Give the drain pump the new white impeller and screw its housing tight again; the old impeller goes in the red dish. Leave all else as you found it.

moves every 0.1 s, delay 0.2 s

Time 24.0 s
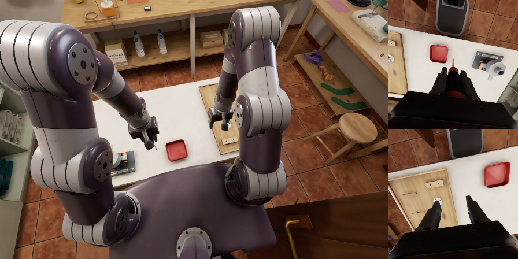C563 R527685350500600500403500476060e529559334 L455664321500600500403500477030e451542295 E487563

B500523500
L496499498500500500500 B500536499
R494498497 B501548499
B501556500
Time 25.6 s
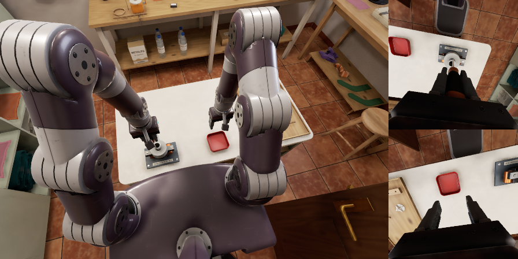C563 R528685350500600500403500477060e530559335 L456664321500600500403500477030e453542296 E487563

hold
hold
hold
hold
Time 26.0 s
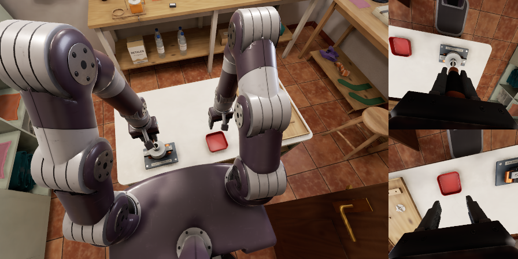C563 R527685350500600500403500477060e528559334 L455664321500600500403500477030e451542295 E487563

hold
L503499501500509500500
L505499502500519500500
L508500504500533500500
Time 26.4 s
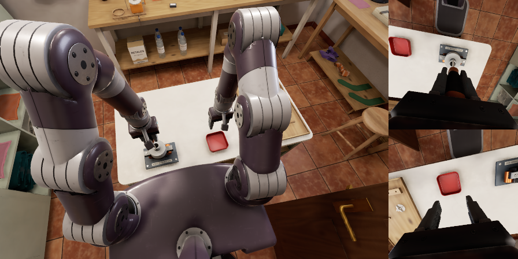C563 R527685350500600500403500477060e529559334 L455664321500600500403500477030e451542295 E487563

L511500507500544500500
L514500509501551500500
L515500509501552500500
L514500508500553500500
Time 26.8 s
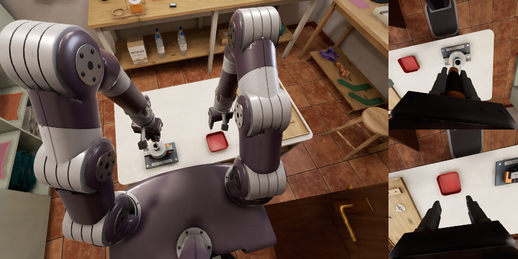C563 R527685350500600500403500477060e529559334 L459665324500600500405500532030e455543297 E487563

L513500508500554500500
L512502508501553500500
L510505507501553500500
L506509505500553500500
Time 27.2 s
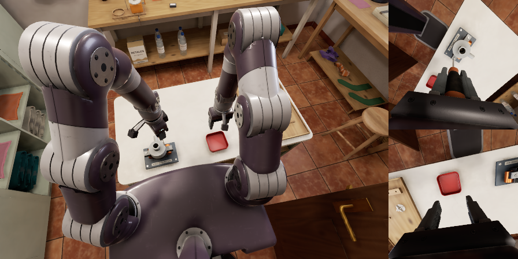C563 R527685350500600500403500477060e529559334 L464665327500600500448501586030e457544298 E487563

L503512503500553500500
L501514502501554500500
L499515501501554500500
L499516502501553500500
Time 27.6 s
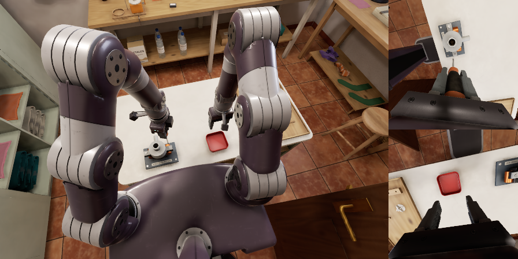C563 R527685350500600500403500477060e529559334 L467669330500600499525501597030e460548302 E487563

L499517501500552500500
L499517501500547500500
L499517500501540500500
L500513500501525500500
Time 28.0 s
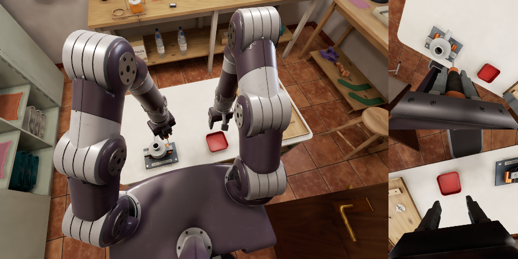C563 R527685350500600500403500477060e529559334 L467677331500600499587500549030e461554308 E487563

L500508499500512500500
L499504499500504500500
hold
hold
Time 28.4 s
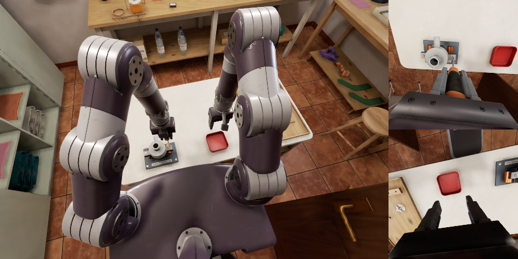C563 R527685350500600500403500477060e529559334 L467683332500600499599500511030e462559311 E487563

L500499498
hold
L499503499
L499506499
L499507499
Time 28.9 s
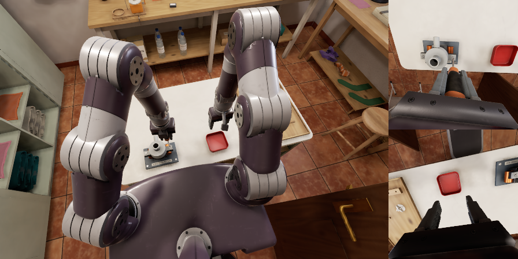C563 R527685350500600500403500477060e529559334 L467683332500600499599500510030e462559312 E487563

L500505499501497500500
L500503498501476500500
L499504499500454499500
L499503499500445499500
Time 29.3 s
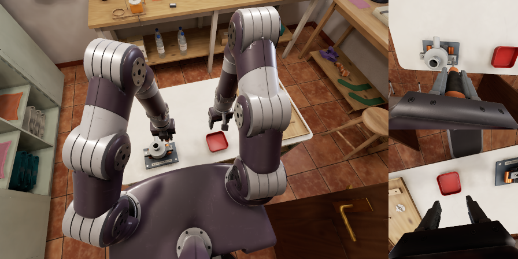C563 R527685350500600500403500477060e529559334 L467686332499600500599501517030e462561313 E487563

L499500500500499500500
hold
hold
hold
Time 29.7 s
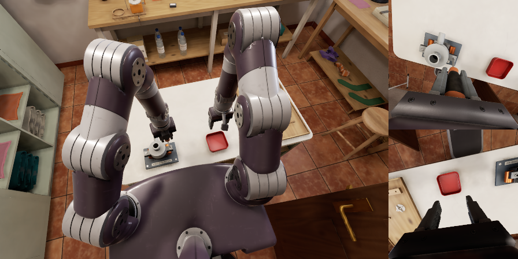C563 R527685350500600500403500477060e529559334 L467686332500600500593500536030e462561313 E487563

hold
L499501499501491500500
L499503499500480500500
L499503499500463499500
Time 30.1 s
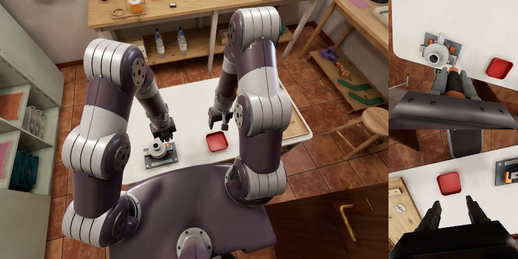C563 R527685350500600500403500477060e529559334 L467686332500600500593500537030e462561313 E487563

L499503499501449499500
L499503499501443500500
L499503499500441500500
L499503499500442499500
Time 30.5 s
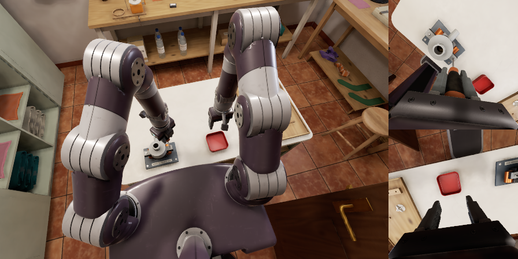C563 R527685350500600500403500477060e529559335 L467686332500600500555500583030e462561314 E487563

L499503499500442499500
L499503498500441500500
L500503498500441500500
L500503498500441500500
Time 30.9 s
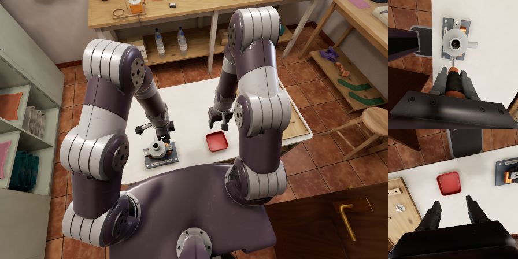C563 R527685350500600500403500477060e529559335 L467686332500600500472500596030e462561313 E487563

L499503498500441499500
L499503498500441499500
L499503498500442499500
L500503498500442500500
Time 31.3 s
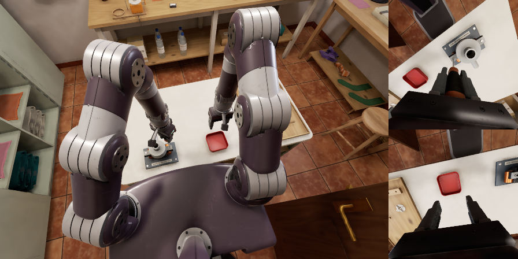C563 R527685350500600500403500477060e528559335 L467686332500600501408500540030e462561313 E487563

L500503498500441500500
L500503498500440499500
L500503498500441499500
L500503499500441499500
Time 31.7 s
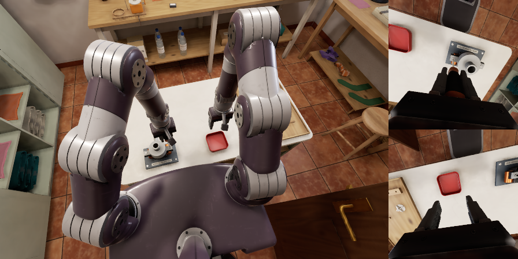C563 R527685350500600500403500477060e528559335 L467686332499600500410499456030e462561313 E487563

L499503499500442499500
L499503499501441499500
L499503498501441500500
L499503499500441499500
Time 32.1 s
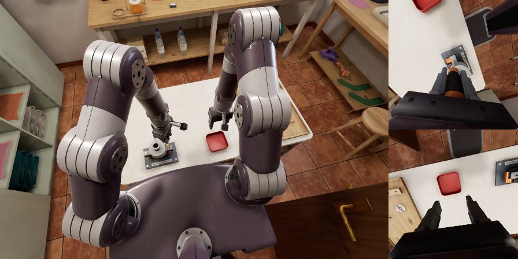C563 R527685350500600500403500477060e529559335 L467686332500600500475500403030e462561313 E487563

L499503499500441499500
L499503499500441500500
L500503498500445500500
L500503498500465500500
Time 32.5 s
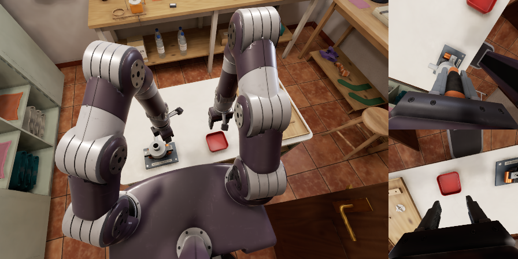C563 R527685350500600500403500477060e529559335 L467686332500600500558500419030e462561312 E487563

L499503498500488500500
hold
hold
L499498498
